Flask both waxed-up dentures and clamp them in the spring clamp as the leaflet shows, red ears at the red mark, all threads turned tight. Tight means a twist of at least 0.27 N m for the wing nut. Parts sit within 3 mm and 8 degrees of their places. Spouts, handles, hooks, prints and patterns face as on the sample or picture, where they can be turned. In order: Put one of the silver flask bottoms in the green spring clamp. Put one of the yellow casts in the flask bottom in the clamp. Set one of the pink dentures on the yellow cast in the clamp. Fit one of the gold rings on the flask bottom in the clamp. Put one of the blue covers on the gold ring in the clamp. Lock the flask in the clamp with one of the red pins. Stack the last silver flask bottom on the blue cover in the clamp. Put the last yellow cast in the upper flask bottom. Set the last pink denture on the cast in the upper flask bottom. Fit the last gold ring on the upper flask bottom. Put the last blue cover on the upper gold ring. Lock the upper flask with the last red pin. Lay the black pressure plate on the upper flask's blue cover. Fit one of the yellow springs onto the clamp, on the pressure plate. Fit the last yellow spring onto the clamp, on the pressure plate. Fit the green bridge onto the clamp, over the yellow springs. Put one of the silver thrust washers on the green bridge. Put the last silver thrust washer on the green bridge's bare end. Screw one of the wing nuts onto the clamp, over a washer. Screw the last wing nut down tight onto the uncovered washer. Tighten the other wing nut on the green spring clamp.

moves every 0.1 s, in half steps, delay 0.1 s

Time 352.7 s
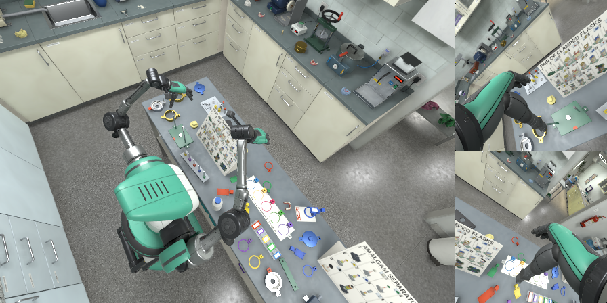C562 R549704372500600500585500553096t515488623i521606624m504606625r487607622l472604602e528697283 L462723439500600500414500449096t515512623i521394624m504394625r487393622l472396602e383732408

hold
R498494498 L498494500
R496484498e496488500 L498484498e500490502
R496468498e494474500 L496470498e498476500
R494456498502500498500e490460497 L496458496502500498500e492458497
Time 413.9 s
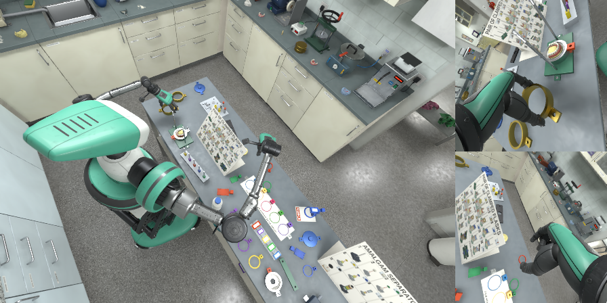C562 R563724376499600500521500598035t515512625i515581626m506544574r490540566l479539559e528703280 L433780472506599514406501535080t515504625i523406628m506410625r490458556l478458551e339734431

B498496504
B493490512
B488482521
B484475528
B481468534
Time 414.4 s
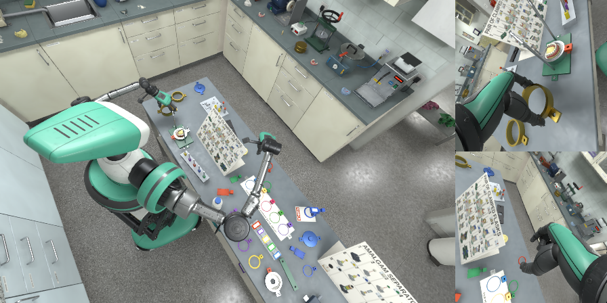C562 R563724378499600499517501598035t515512625i515581626m506544574r490540566l479539559e534703279 L429780468505599513405501531080t515504625i523406628m506410625r490458556l478458551e337734420

L502496494 B478463539
B476460544
R502500498 B475459546
B475458547
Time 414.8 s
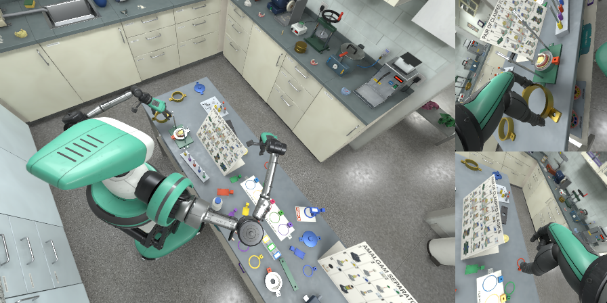C562 R566724378499600500506500600035t515512625i515581626m506544574r490540566l479539559e548703277 L422780451503599514402501520080t515504625i523406628m506410625r490458556l478458551e336734393

B476459545
B478462542
B480467537
B483472532
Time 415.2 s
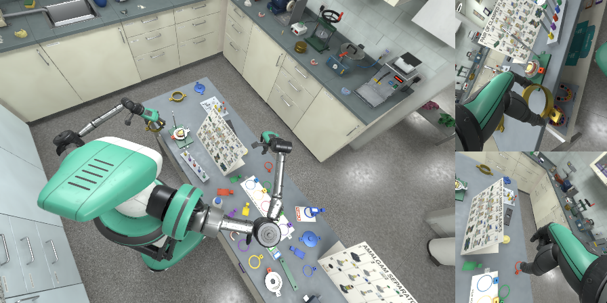C562 R568724378499600500495500600035t515512625i515581626m506544574r490540566l479539559e560703277 L417780436502599515400501509080t515504625i523406628m506410625r490458556l478458551e337734372

B486478525
B490485517
hold
hold
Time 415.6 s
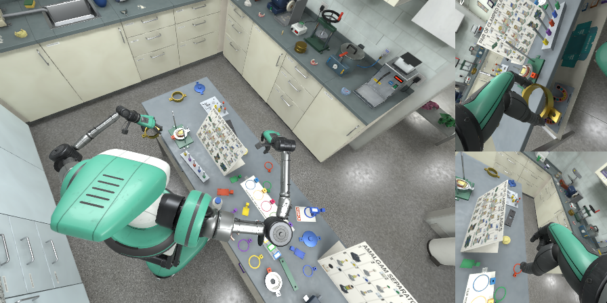C562 R569724380499600500487500599035t515512625i515581626m506544574r490540566l479539559e569703277 L414780425501599515400500501080t515504625i523406628m506410625r490458556l478458551e339734356

hold
hold
hold
hold
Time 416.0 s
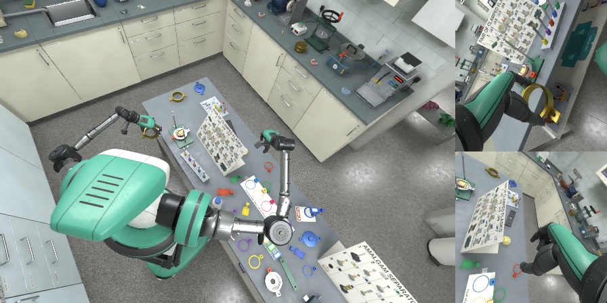C562 R568724381499600499487501599035t515512625i515581626m506544574r490540566l479539559e569703278 L413780426501599515400501501080t515504625i523406628m506410625r490458556l478458551e339734355

hold
hold
Lt499482502r500499499
hold
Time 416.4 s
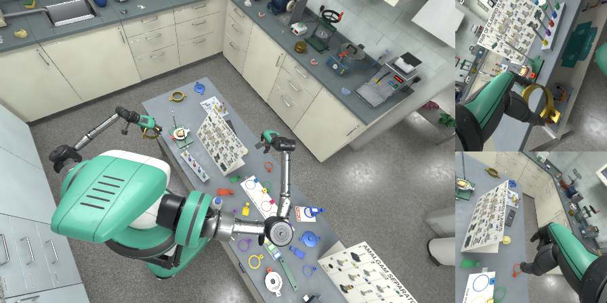C562 R569724380499600500487500599035t515512625i515581626m506544574r490540566l479539559e569703277 L414780425501599515400500501080t515504625i523406628m506410625r490458556l478458551e339734355

hold
L522492503
L548486507
L581480513500498500500
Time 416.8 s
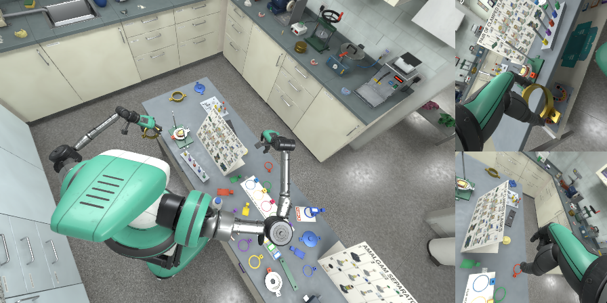C562 R569724380499600500487500599035t515512625i515581626m506544574r490540566l479539559e569703278 L415779426501599515400501501080t514504625i523406628m506410625r490457556l478458551e340734356

L607474521
L625470524500498500500
L629472522500498498500
L613482519500498498500
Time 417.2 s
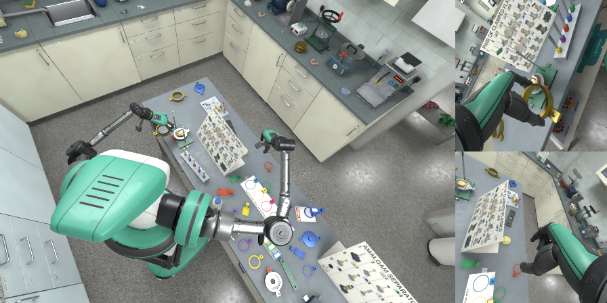C562 R569724380499600500487500599035t515512625i515581626m506544574r490540566l479539559e569703277 L435775430500599514400501500080t514504625i523406628m506410625r490457556l478458551e354738366

L591494516
L554508509
L524518504
L504514500
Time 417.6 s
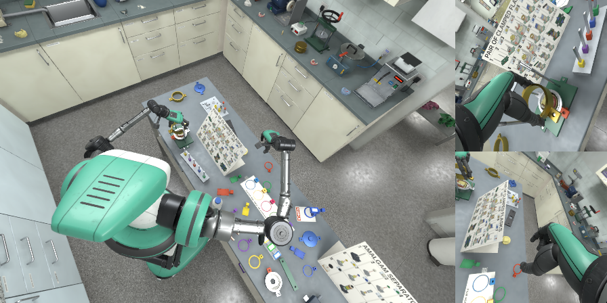C562 R569724380499600500487500599035t515512625i515581626m506544574r490540566l479539559e569703278 L455774433501599514400501499080t514504625i523406628m506410625r490457556l478458551e370739373

L500506500500498500500
L500500500
hold
hold
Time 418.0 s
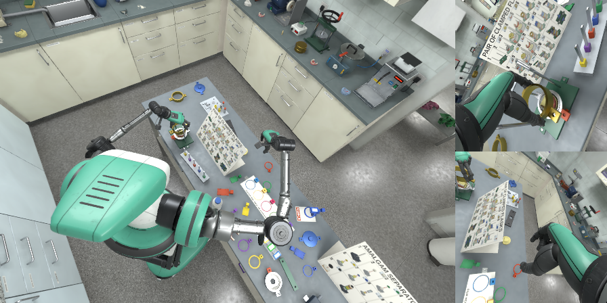C562 R569724380499600500487500599035t515512625i515581626m506544574r490540566l479539559e569703277 L455776433501599514400501498080t514504625i523406628m506410625r490457556l478458551e371740373

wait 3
L498498498
Lt501482502
hold
hold
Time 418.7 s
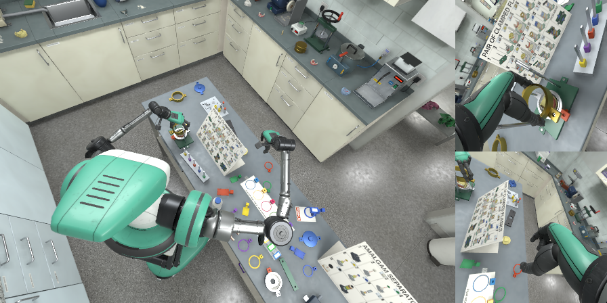C562 R569724380499600500487500599035t515512625i515581626m506544574r490540566l479539559e569703277 L455776433501599514400501498080t515504625i523407628m506410625r490457556l478458551e370740373

L498500500
L498506500
L500510500
L500510498500498502500
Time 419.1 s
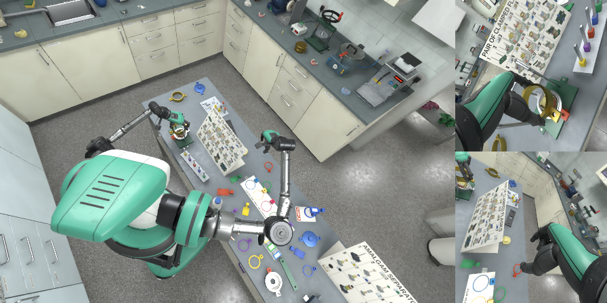C562 R569724380499600500487500599035t515512625i515581626m506544574r490540566l479539559e569703278 L455776433501599514400501498080t515504625i523407628m506410625r490457556l478458551e370740372

L500510498
L498510498
L498512500
L500512500
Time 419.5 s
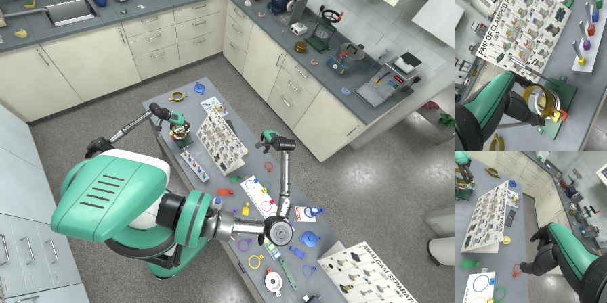C562 R569724380499600500487500599035t515512625i515581626m506544574r490540566l479539559e569703278 L455779433500599514400500497080t515504625i523407628m506410625r490457556l478458551e370741372

L500512500
L500512500
L500510500
L500510500t499483502
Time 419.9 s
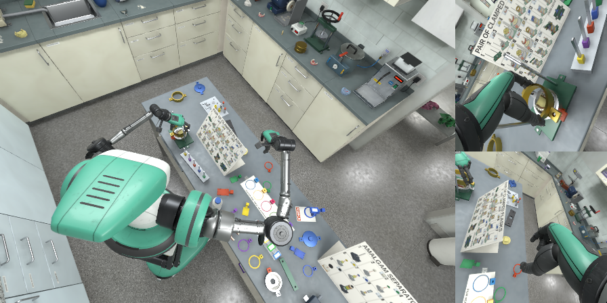C562 R569724380499600500487500599035t515512625i515581626m506544574r490540566l479539559e569703277 L455781433500599514400500497080t515504625i523407628m506410625r490457556l478458551e371742371

L498510500
L498510498
L500510498
L500510500
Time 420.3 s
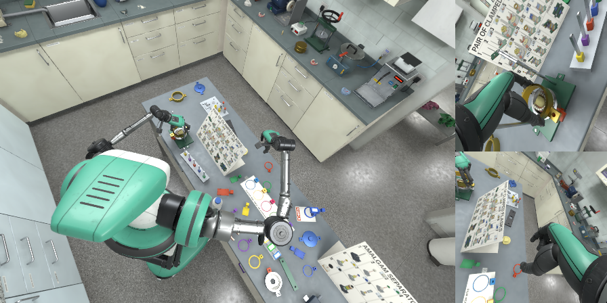C562 R569724380499600500487500599035t515512625i515581626m506544574r490540566l479539559e569703277 L455784433500599514400500497080t514504625i523407628m506410625r490457556l478458551e371742371

L500512500
L500510500
L500510498
L500510498
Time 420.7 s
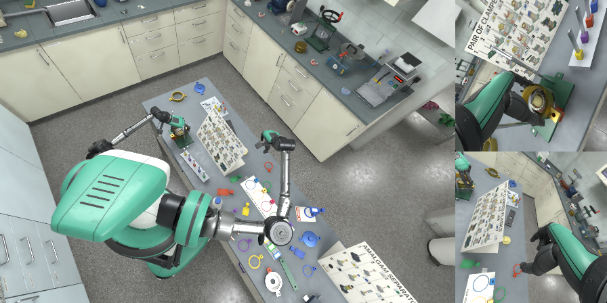C562 R569724380499600500487500599035t515512625i515581626m506544574r490540566l479539559e569703278 L455786433500599514400500497080t514504625i523407628m506410625r490457556l478458551e371743370

L498510500
L498508500
hold
hold
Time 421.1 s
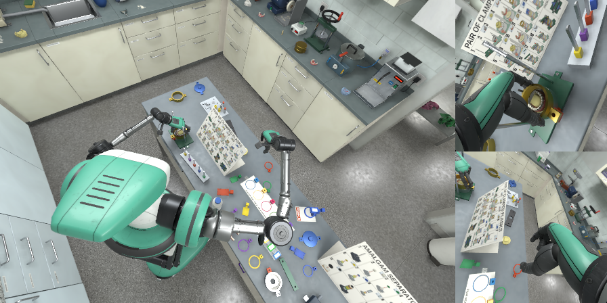C562 R569724380499600500487500599035t515512625i515581626m506544574r490540566l479539559e569703277 L455789433500599514400500497080t514504625i523407628m506410625r490457556l478458551e371744370

hold
L500500502500496500500
L500500502500490500500
hold
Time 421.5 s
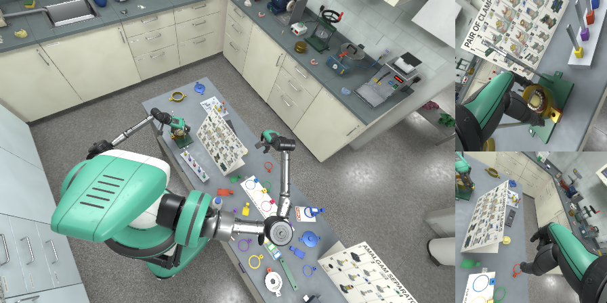C562 R569724380499600500487500599035t515512625i515581626m506544574r490540566l479539559e569703278 L455789433500599514400501495080t514504625i523407628m506410625r490457556l478458551e371744370

hold
Lt501483502m500513499
hold
hold
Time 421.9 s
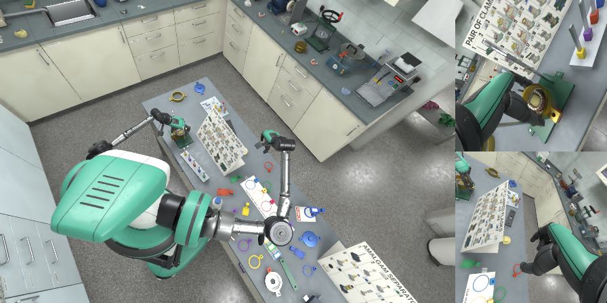C562 R569724380499600500487500599035t515512625i515581626m506544574r490540566l479539559e569703277 L455789433500599514400501493080t515504625i523407628m506410626r490457556l478458551e371744370

Rt500497500i500504500
Rt500490501i500512501
Rt500482500i500519499
Rt500480498i501518497
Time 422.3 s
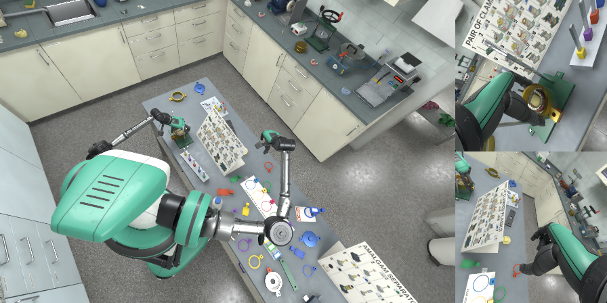C562 R569724380499600500487500599047t515505625i515591626m506544574r490540566l479539559e569703278 L455789433500599514400501493080t515504625i523407628m506410626r490457556l478458551e371744370

Rt500486498i501512498
Ri500506499
hold
hold
